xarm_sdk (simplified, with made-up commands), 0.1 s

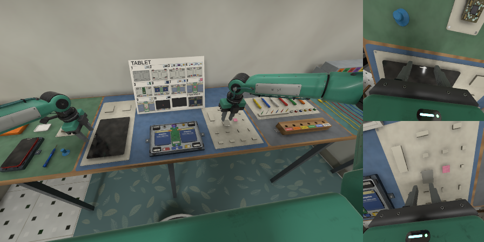R 587 -319 53, 0 0 -100, 0 -100 0, 30. L 599 391 32, 0 -8 -100, 100 -1 0, 60. Base. Camera 131 -11 573, 67 -10 -74, -14 -99 0
right.set_servo_cartesian([586.8, -319.4, 53.2, -179.8, 0.0, -0.3])
right.set_gripper_position(232)
left.set_servo_cartesian([599.1, 390.8, 32.2, 179.9, 4.8, 89.6])
left.set_gripper_position(461)
base.move(0.0, 0.0, 0.0)

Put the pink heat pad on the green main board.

right.set_servo_cartesian([603.1, -363.5, 43.4, -180.1, -0.1, -0.3])
left.set_servo_cartesian([599.1, 390.9, 32.0, 179.9, 4.8, 89.6])
base.move(0.0, 0.2, 0.0)
